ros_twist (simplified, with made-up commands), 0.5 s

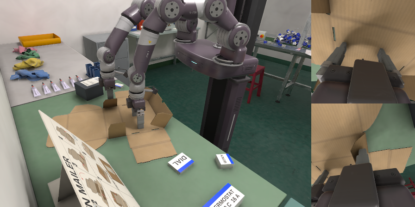R 549 -38 59, 0 -1 -100, -8 -100 1, 0. L 459 123 15, 0 0 -100, -7 -100 0, 94. Base. Camera 679 837 545, -34 -79 -51, -92 38 2

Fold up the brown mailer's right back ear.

right_twist: {linear: {x: 0.074, y: 0.021, z: -0.041}, angular: {x: 0.04, y: -0.12, z: 0.00}}
right_gripper: {position: 0.000}
left_twist: {linear: {x: 0.000, y: 0.001, z: 0.000}, angular: {x: 0.00, y: 0.00, z: 0.00}}
left_gripper: {position: 0.094}
cmd_vel: {linear: {x: 0.000, y: 0.000}, angular: {z: 0.000}}
